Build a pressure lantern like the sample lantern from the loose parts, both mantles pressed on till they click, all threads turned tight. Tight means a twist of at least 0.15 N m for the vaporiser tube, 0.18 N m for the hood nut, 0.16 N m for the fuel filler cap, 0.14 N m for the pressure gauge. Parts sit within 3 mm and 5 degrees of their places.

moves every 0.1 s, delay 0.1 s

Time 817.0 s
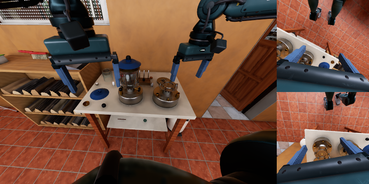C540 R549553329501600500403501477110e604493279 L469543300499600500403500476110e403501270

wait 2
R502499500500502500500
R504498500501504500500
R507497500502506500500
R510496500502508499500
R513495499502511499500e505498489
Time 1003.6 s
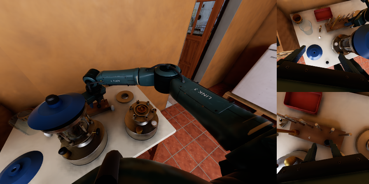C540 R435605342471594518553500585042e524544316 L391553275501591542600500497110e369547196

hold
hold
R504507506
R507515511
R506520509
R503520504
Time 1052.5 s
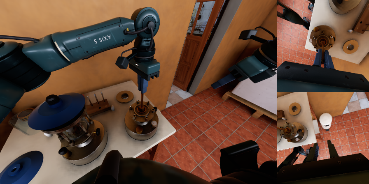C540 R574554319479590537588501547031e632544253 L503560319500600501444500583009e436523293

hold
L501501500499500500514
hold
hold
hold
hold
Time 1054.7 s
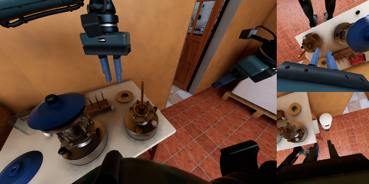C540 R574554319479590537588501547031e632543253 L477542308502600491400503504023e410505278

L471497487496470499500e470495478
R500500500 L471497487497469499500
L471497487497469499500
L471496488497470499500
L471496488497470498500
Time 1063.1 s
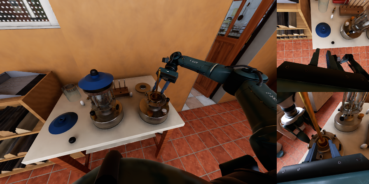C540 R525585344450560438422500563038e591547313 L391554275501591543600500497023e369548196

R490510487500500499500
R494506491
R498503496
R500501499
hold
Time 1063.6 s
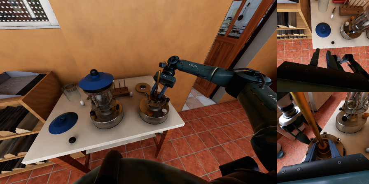C540 R523588340450561438422500563038e592548312 L391554275501591543600500497023e369548196

hold
R500500500500500500473
hold
hold
hold
hold
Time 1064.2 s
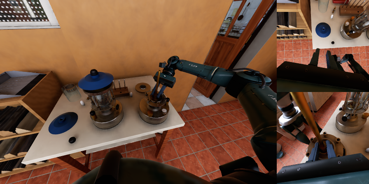C540 R522588340450560438422500563022e592548312 L391554275501591543600500497023e369548196

hold
R499500500500508500500e510496495
R499500501500523500500
R499500503500534500500
R500500504500538500500
R501500505500539500500
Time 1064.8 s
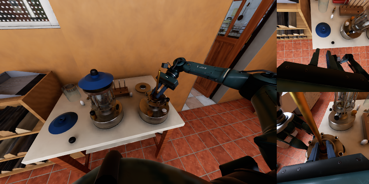C540 R521587340432561459449500586022e607547301 L391554275501590543600500497023e369547196

R501500505500540500500
R501500504500539500500
R501501504500538500500
R501500503500530500500
R502500502500515501500
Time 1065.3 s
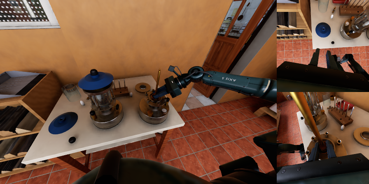C540 R521588342422561513517500599022e621544285 L391554276501590543600500497023e369547196

hold
hold
R502500501500501500510
hold
hold
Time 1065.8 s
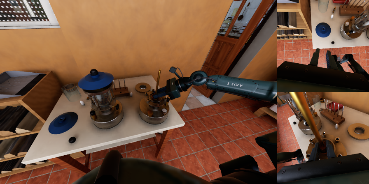C540 R521587342422560518523500597028e621544284 L391554275501591543600500497023e369547196

hold
R500500500
hold
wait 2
R509495498 L501505508501499500519
R519490495 L503510518501498500500
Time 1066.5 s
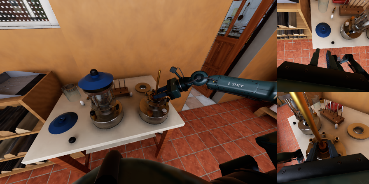C540 R522587342422560519524500597032e622544282 L391554276501590543600500497023e369547196

R527486492500502499500 L505517529502497500500
R531483490499506497500 L506522537502496500500
R536478486496514492500 L506525541503495500500
R541473482494521488500 L506525544503495501500
R543471480493525487500 L507526545503495501500
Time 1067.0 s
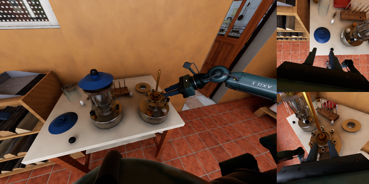C540 R538578336431567528538501593032e629542264 L394564294498589546600500504042e366539206

R544472480492525487500 L507526545504495500500e498482533
R545472480490524488500 L507526545504495500500e500482536
R545471479490524490500e502504486 L507525545504495501500e502484540
R543472479490523491500 L507526545504495501500e505488543
R540474480490521492500 L507525545504495500500
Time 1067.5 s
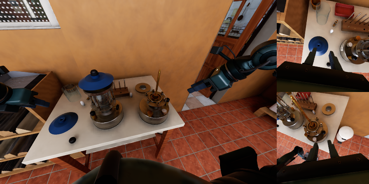C540 R562562325463584540575501566032e632543252 L398578318493586550599500513042e367530227

R531479483491516493500 L507525545503495500500
R521485488493511495500 L507526545503495501500
R511492495496506498500 L507526545504495501500
L507526544504495501500e517504543
L507525544503495501500e521505544
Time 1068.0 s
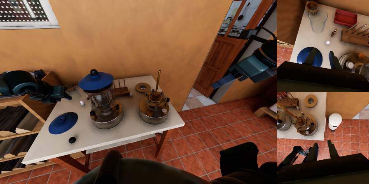C540 R575554319479591537588501547032e632543253 L401592342487584553597500523042e374530251

L507525544503495501500
R500501500 L507525545504495501500
L507524544504496501500
L507524542503496501500
L506522540503495501500
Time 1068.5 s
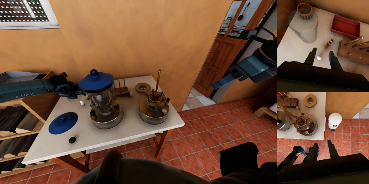C540 R575554319480591537588500548032e632543253 L405606365481581556595500531042e388538272

L505517531503496500500
L504511521502498500500
L501505511
hold
hold
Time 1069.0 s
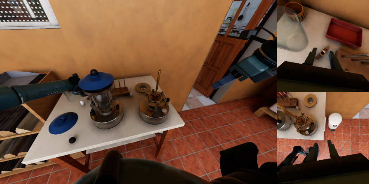C540 R575554319479591537588500548032e632543253 L407612377478579557594500535042e396544279

hold
hold
hold
L500507502501496500500
L500514504501494500500e511505508
L501517503500496500500
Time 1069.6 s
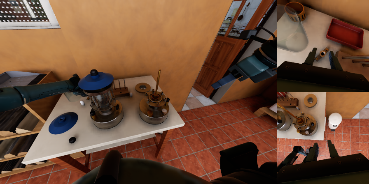C540 R575554319479591537588500548032e632543253 L407615378476579557592500539042e398545281

L500514501
L499510499
hold
hold
hold
hold
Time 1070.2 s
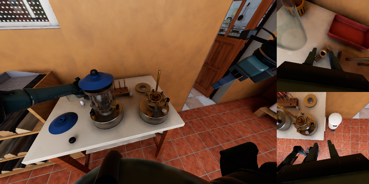C540 R575554319479591537588501548032e632543253 L406619378475579556591500540042e399547282

hold
hold
L500500500500500500472
hold
hold
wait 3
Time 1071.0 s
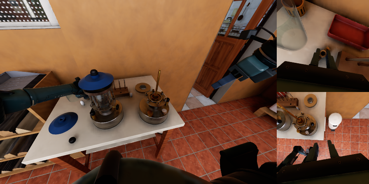C540 R575554319479591537588501548032e632543253 L407619378475579556591500541020e399547282

hold
L501500500500500500492
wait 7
L500500501
hold
hold
hold
L500490500
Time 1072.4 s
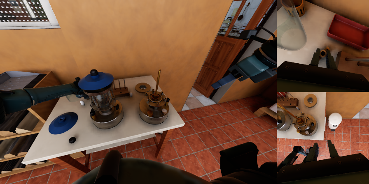C540 R575554319479591537588501548032e632543253 L407619379475579557591500541020e400547282

L501478502
L503464507500502500500
L505457512500504500500
L506451516500505500500
L509450518500505500500
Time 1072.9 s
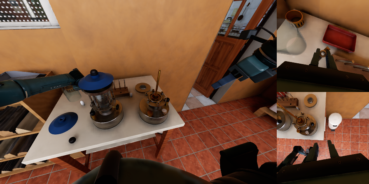C540 R575554319479591537588501548032e632543253 L409601383478579558593500536020e400539282

L512450516500506500500
L516451513500506500500
L523453508501507500500
L531456503501507500500
L538463495500506500500
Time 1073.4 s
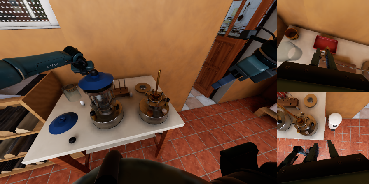C540 R575554319479591537588501548032e632543253 L419575389485578560597500524020e405530284

L543470489500506500500e507477499
L546477485500506500500e506479498
L547480482500506500500
L548481481500506500500
L548482481500506500500
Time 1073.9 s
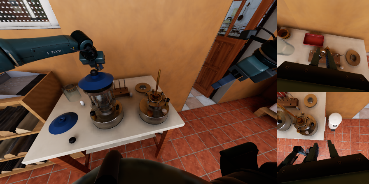C540 R575554319479591537588501548032e632543253 L444562380492578562599500514020e409519283

L548482481499506500500
L548482480499506500500
L548482480500505500500
L548482481500505500500
L548482481500506499500
